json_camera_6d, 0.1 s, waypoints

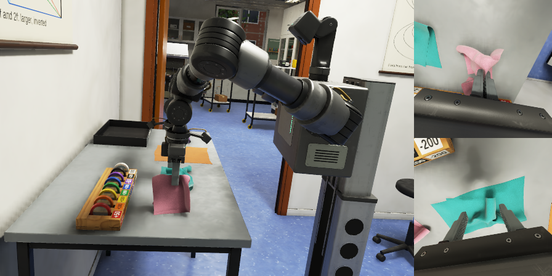R -134 88 1243, -9 97 24, -4 -25 97, 67. L -94 126 984, -8 97 24, 5 25 -97, 3. Base. Camera 464, 9 -97 -25
{"right": {"position": [-0.134, 0.088, 1.243], "rotation": [-0.995, -0.074, -0.065, -0.045, -0.248, 0.968], "gripper": 0.067}, "left": {"position": [-0.094, 0.126, 0.984], "rotation": [0.995, 0.068, 0.071, 0.052, 0.247, -0.967], "gripper": 0.003}, "base": [0.000, 0.000, 0.000]}

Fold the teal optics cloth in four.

{"right": {"position": [-0.134, 0.088, 1.243], "rotation": [-0.995, -0.072, -0.069, -0.049, -0.250, 0.967], "gripper": 0.067}, "left": {"position": [-0.093, 0.110, 0.979], "rotation": [0.995, 0.070, 0.077, 0.056, 0.253, -0.966], "gripper": 0.000}, "base": [0.000, 0.000, 0.000]}
